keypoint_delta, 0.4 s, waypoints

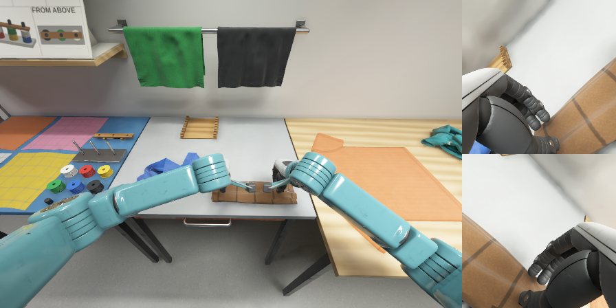R 152 478 337, 1 100 2, 1 -2 100, 20, tips 15 29 124, 21 64 125, 4 64 125. L -24 478 339, 0 100 2, 0 2 -100, 20, tips 15 -30 125, 21 -65 125, 4 -65 125. Base. Head 0 45. Camera 1290, 0 71 71, 100 0 0

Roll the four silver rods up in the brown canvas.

R500502475500499494500499503t500500500i500500500m500500500 L500501475500501494500501503t500500500i501500500m500500500 B500500500 E500500
